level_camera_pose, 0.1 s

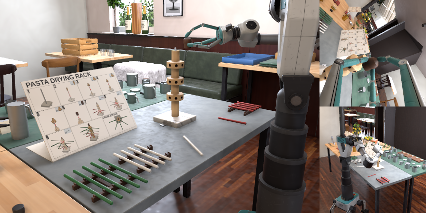R 127 95 1317, -98 16 -14, -20 -54 82, 33, tips 0 -23 198, 20 11 199, -20 11 199. Base. Camera 470, 0 29 96, 100 1 0
R532524579402516486480446582033t500500500i500500500m500500500 B500500500

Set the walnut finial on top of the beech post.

R527520577402511486482450584018t500509498i489493496m512493496
